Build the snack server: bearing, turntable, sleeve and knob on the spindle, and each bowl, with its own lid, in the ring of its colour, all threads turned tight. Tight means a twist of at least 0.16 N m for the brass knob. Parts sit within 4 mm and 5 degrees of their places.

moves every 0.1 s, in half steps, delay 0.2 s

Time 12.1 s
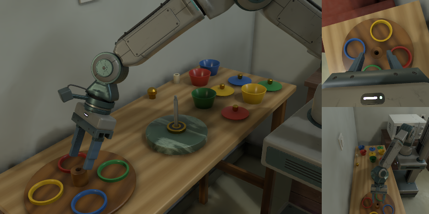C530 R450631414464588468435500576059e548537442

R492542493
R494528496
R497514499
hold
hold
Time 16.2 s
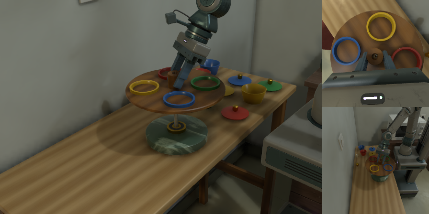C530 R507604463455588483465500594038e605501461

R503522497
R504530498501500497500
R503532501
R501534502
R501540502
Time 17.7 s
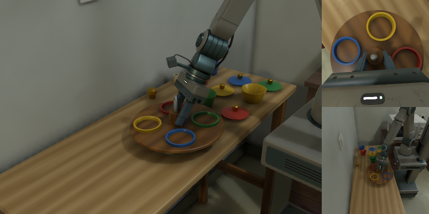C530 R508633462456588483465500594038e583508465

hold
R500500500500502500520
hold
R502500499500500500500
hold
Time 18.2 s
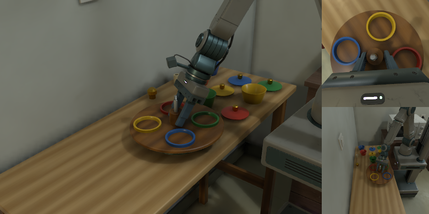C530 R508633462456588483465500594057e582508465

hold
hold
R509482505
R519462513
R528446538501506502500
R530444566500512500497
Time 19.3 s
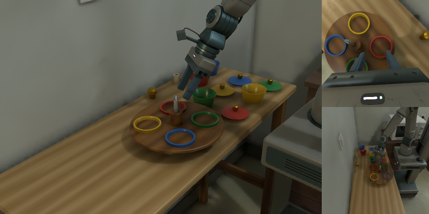C530 R515620483453588491481500598055e597503466

R498510617502536499500
R498512617502534499500
R496516616501534502497
R495520614501534502500
R495522614500536500500
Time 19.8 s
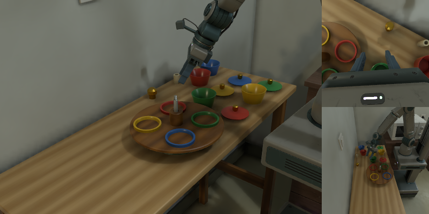C530 R514622512453588506512500599049e591505471

R494522613502536499500e444530528
R494524613503534501497e443534530
R495526610501530502500
R497526605500528500500
R498522582500518500500
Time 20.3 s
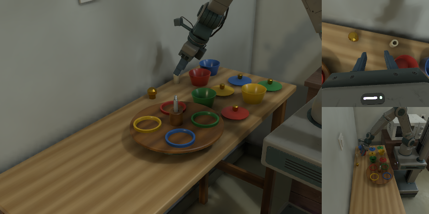C530 R513628541456588520541499591046e577512480

R498516554503508501500
R502508528
hold
R500500500500500500500
hold
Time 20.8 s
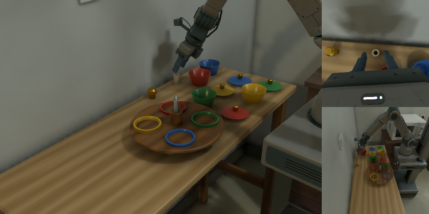C530 R513633557459588525551499586046e569519488

hold
R496518502
R493536503
R490552507499502498500
R490552507
R493542503
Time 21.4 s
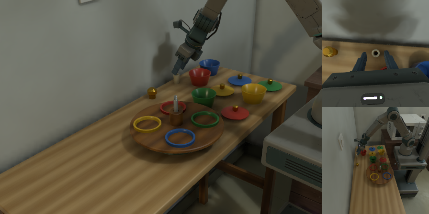C530 R512636557459588525551499586046e568521490

R496526502
R498510501
hold
hold
R500500500498500501460
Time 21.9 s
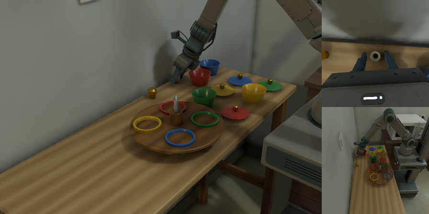C530 R510645558459588525551499586046e565526495

R500500500498500501460
R500500500500500500475
hold
hold
hold
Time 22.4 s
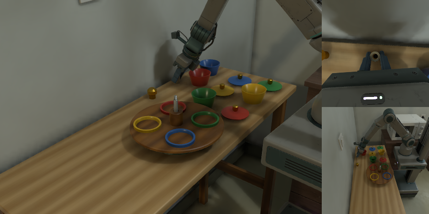C530 R510645558459588525551500586022e565526495

R505480496
R509458485500498500500
R509436456500494500500
R505430429500488500500
R502432407500478500500
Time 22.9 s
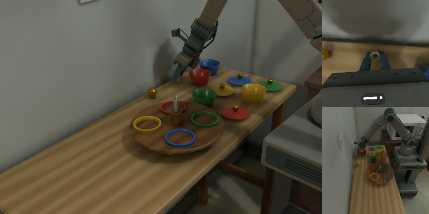C530 R511641557459588525551500586022e567523493

R500438399500470500500
R498446393498466501500
R494450391498466501500
R495454388499466498500
R494458386499466498500
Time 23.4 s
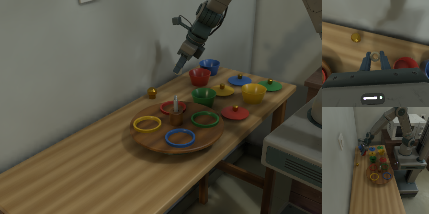C530 R511625535455588516533500594022e579511478

R494460386500466500500
R494462386498466501500
R494464386498466501500
R493466384500466500500
R494470382500464500500
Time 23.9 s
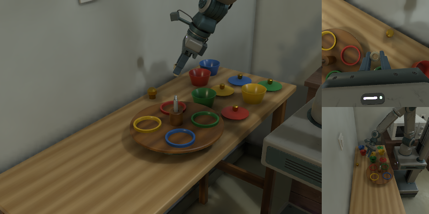C530 R510614506452588502504500600022e593504468

R494472382500466500500
R495478383497468499500
R495484388497472499500
R496494409500482500500
R497502435500492500500
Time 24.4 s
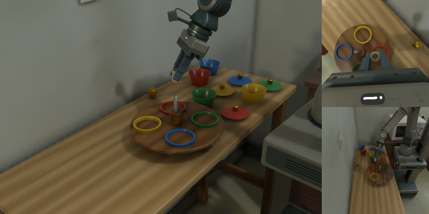C530 R509607476454588488475500597022e603501463

R500504467
R499502489
hold
hold
hold
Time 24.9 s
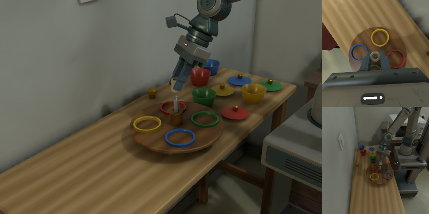C530 R508607462455588484467500594022e604501461

R501510502
R499522503
R498528501501500502500
R498528501
R501528502
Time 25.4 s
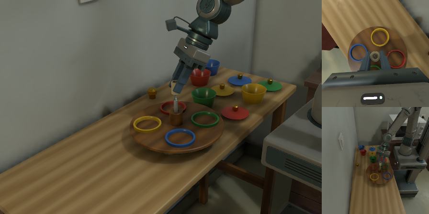C530 R508609462455588484466500594022e602501461

R501532502
R501540502
R501546502502500499500
R500542500
R500530500
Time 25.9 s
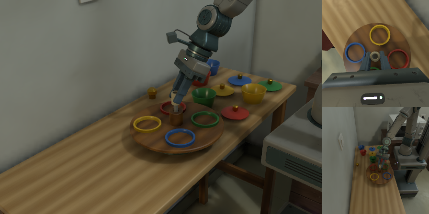C530 R508618462454588484466500594022e596503461

hold
R501504502
hold
hold
R501504502500500500524
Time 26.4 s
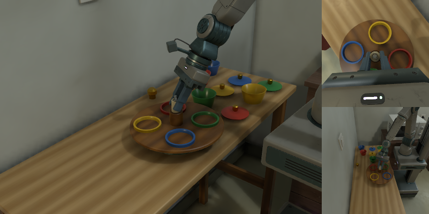C530 R508623462455588484466500594022e591504462

hold
hold
hold
hold
hold
R510482502
